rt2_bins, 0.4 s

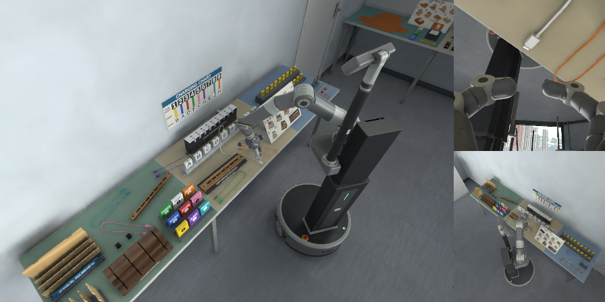R 219 461 97, -18 -41 -89, 96 -27 -7, 29, tips 0 -27 158, 30 125 157, 0 25 160, -30 125 157. Base. Camera -813 938 1442, 63 -15 -76, -23 -97 0

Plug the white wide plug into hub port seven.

0 130 129 108 120 100 48 206 128 128 128 128 128 128 128 128 128 128 128 128 128 128 128
